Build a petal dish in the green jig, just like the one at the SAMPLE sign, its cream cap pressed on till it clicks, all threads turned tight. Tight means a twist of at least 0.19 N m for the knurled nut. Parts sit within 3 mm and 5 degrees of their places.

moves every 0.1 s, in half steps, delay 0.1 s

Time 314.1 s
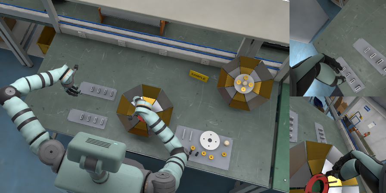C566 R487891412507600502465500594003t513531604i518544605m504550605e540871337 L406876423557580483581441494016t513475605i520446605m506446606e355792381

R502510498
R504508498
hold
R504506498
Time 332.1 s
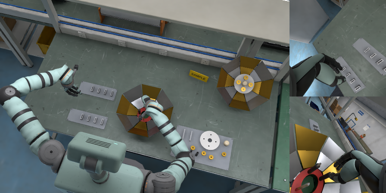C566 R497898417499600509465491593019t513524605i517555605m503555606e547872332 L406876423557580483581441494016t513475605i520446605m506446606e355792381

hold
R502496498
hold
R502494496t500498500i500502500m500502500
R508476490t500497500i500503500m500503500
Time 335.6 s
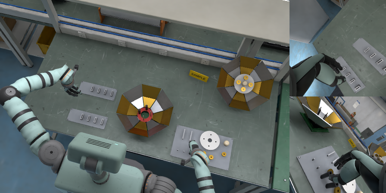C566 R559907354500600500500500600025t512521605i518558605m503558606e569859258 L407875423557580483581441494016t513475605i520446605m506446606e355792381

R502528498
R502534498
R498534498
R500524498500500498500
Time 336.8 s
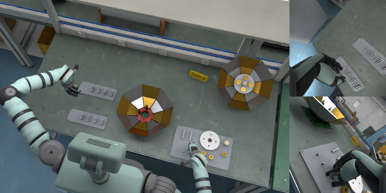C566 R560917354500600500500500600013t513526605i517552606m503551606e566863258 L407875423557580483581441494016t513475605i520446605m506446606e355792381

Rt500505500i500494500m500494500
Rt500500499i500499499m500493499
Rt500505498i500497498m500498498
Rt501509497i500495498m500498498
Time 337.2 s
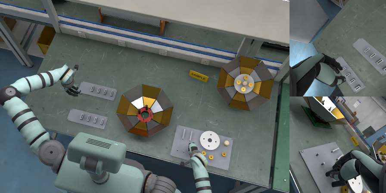C566 R560917354500600500500500600008t513527605i518548606m503546606e566863258 L406875423557580483581441494016t513475605i520446605m506446606e355792381

Rt500508498i500496499m500500499
hold
Rm501498499
hold
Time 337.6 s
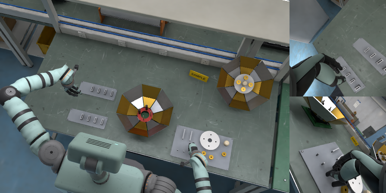C566 R560917354500600500500500600006t513529604i518548605m503548606e566863258 L407875423557580483581441494016t513475605i520446605m506446606e355792381

hold
R498490498
R498478498
R496464500
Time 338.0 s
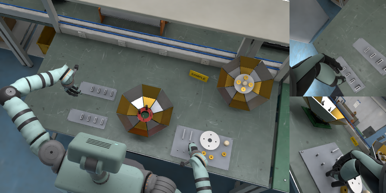C566 R560916354500600500500500600007t513529604i518548605m504548606e566863258 L407875423557580483581441494016t513475605i520446605m506446606e355792381

R490454504500498500500t500507498
R470442520500494500500i499495498m500497498
R448432537500492500500
R439428543500490500500
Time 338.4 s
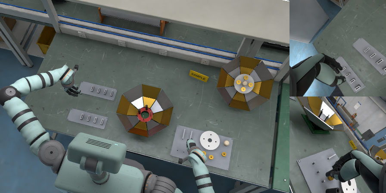C566 R555905358501600500497500600006t513529604i518547605m504548605e570861261 L407875423557580483581441494016t513475605i520446605m506446606e355792381

R435428545500490502500t500508498e519508578
R433432545500490502500m500497499e513510588
R433438545500490500500
R429452549500488500500
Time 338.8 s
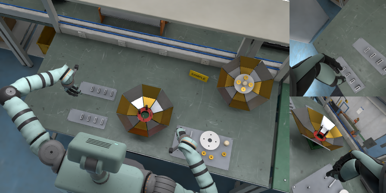C566 R540890368501600500489500599006t513529604i517547605m504547605e574862278 L407876423557580483581441494016t513475605i520446605m506446606e355792381

R425464553500488502500
R421478555500488502500
R417490557500486502500e457526599
R415496559500486502500
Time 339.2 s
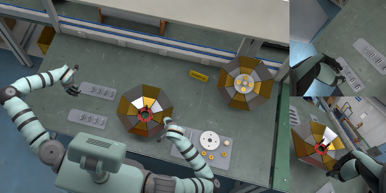C566 R523884381501600500480501598006t513529604i517548605m503547605e572865301 L407876423557580483581441494016t513475605i520446605m506446606e355792381

R413496559502488500500
R415496557502488500500
R417498555502486502500
R429506549502488502500
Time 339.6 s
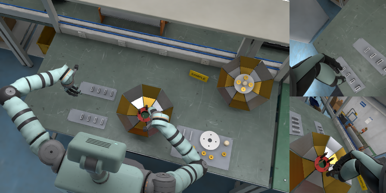C566 R504884394501600499470501596006t513529604i517548605m503547605e561868322 L406876423557580483581441494016t513475605i520446605m506446606e355792381

R445516539502492502500
R470524520502496502500
R494526504
R502516496
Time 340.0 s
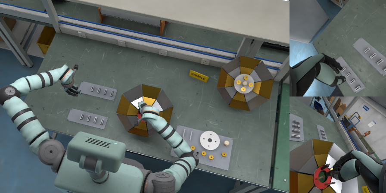C566 R493888402500600500465500594006t513529604i517548605m503547605e551869331 L406876424557580483581441494016t513475605i520446605m506446606e355792381

hold
hold
R502498498
hold
R502498498
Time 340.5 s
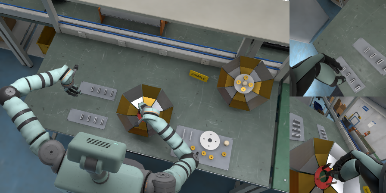C566 R494890402500600500465500594006t513529604i517548605m503547605e551870330 L406876423557580483581441494016t513475605i520446605m506446606e355792381

R504498498
hold
R504498496
hold
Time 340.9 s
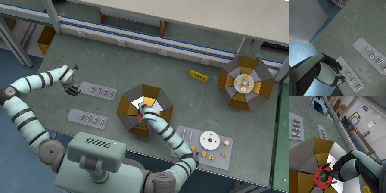C566 R494890402500600500465500594006t513529604i517548605m503547605e551870330 L406876423557580483581441494016t513475605i520446605m506446606e355792381

hold
R500496498
R500498498
R500504498500500502500
R500508498
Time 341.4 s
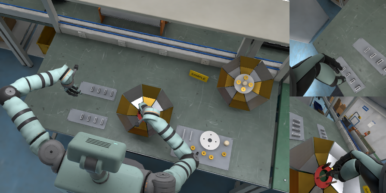C566 R494890402500600500465500594006t513529604i517548605m503547605e551870330 L406876423557580483581441494016t513475605i520446605m506446606e355792381

R500510496500500502500
R500510496
R500506498
hold
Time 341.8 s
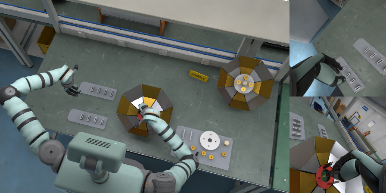C566 R494893401499600500465500594006t513529604i517548605m503547605e551871328 L406876423557580483581441494016t513475605i520446605m506446606e355792381

R502498498
hold
hold
R502506496
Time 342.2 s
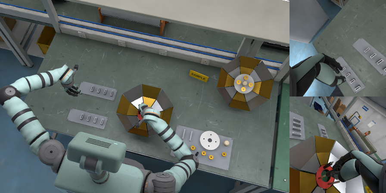C566 R494893402499600500465500594006t513529604i517548605m503547605e551871328 L406876423557580483581441494016t513475605i520446605m506446606e355792381

R502516496
R500530498t499508497
R500544498
R502550498
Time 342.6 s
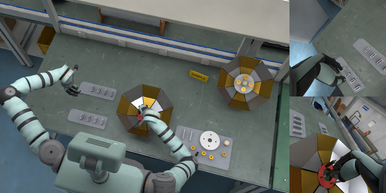C566 R494899402499600500465500594006t513529604i517548605m503548605e551873326 L406876423557580483581441494016t513475605i520446605m506446606e355792381

R502550498
R502536498
R502518498
hold
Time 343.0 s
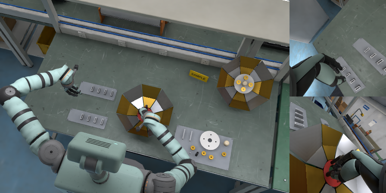C566 R494909402499600500465500594006t512529604i517547605m503548605e549875323 L406876423557580483581441494016t513475605i520446605m506446606e355792381

R500498498
hold
hold
hold
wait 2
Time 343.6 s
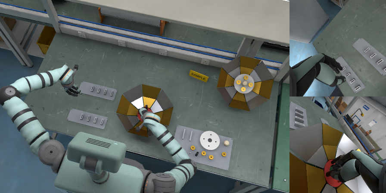C566 R494909402499600500465500594006t512529604i517547605m503548605e549876323 L406876423557580483581441494016t513475605i520446605m506446606e355792381

R500496498
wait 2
Rt501506498i500497499m500498499
Rt500502500i500499500m500499500
Rt500499500i500501500m500501500
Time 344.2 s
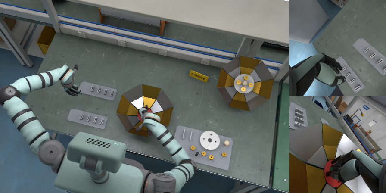C566 R494909402499600500465499594006t512529604i517547605m503548605e549876323 L406876423557580483581441494016t513475605i520446605m506446606e355792381

Rt500499500i500501500m500502500
Rt500498500i500502500m500502500
Rt500498500i500503500m500503500
Rt500496500i500504500m500504500
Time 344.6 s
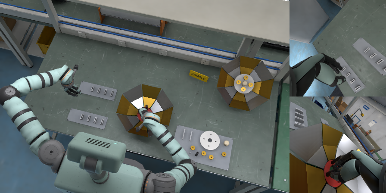C566 R494909402499600500465500594010t512527604i518549605m503549606e549875323 L406876423557580483581441494016t513475605i520446605m506446606e355792381

Rt500497500i500505500m500505500
Rt500499500
hold
Rt501500500
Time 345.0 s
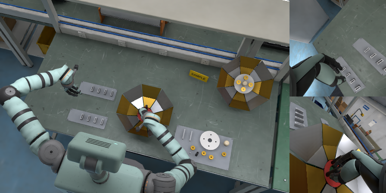C566 R494909402499600500465500594018t512524604i518554605m503555606e549875323 L406876423557580483581441494016t513475605i520446605m506446606e355792381

R502486498
R502474498
R500456498
R500444498
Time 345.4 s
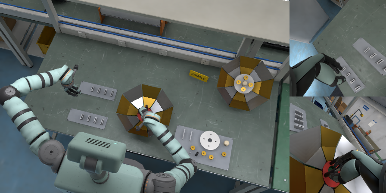C566 R494905402499600500465500594019t513524604i518555605m503555606e550875324 L406876423557580483581441494016t513475605i520446605m506446606e355792381

R500452496
R502468498
R502484498
hold
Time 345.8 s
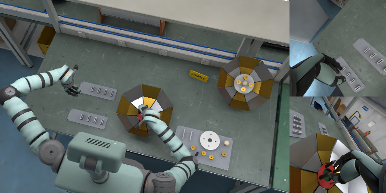C566 R494897402499600500465499594019t513524604i518555605m503555606e551873327 L406876423557580483581441494016t513475605i520446605m506446606e355792381

hold
R510476492t500497500i500503500m500503500
R524456482500502502500
R548460467500508500500e532494474
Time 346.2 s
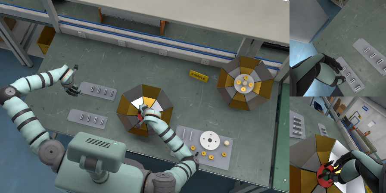C566 R495893401498600500466499594021t513523604i518556605m503556606e552872327 L406876423557580483581441494016t513475605i520446605m506446606e355792381

R571474451500514498500e543498449
R585486441500518500500e553494431
R591492439498518500500e555490421
R593496439498518498500
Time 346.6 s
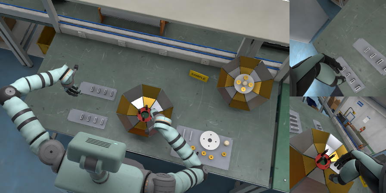C566 R511889390498600501476499597024t513521604i518558605m503558606e561871316 L406876423557580483581441494016t513475605i520446605m506446606e355792381

R591498439500520498500
R587504439498518498500
R585510441498514498500
R581520445498510498500
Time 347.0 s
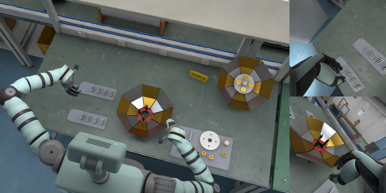C566 R531889377499600500489500599024t513521604i518558605m503558606e572866296 L406875423557580483581441494016t513475605i520446605m506446606e355792381

R577526447500508500500e511476410
R573532449500506500500e501480414
R571538451500506498500
R571538453500506498500
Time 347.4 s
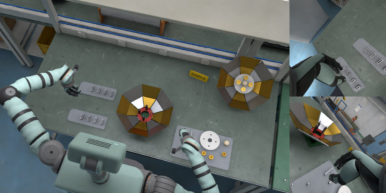C566 R548896365499600500495500600024t513521604i518558605m503558606e575860275 L407875423557580483581441494016t513475605i520446605m506446606e355792381

R571536453
R565534453500504498500
R557532459
R542522469500504500500
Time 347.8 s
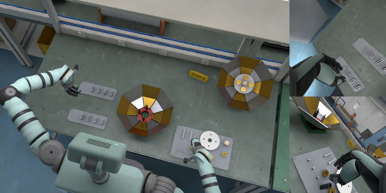C566 R563904355500600500498500600024t513521604i518558605m503558606e575853261 L407875423557580483581441494016t513475605i520446605m506446606e355792381

R526512482
R512504490
hold
hold
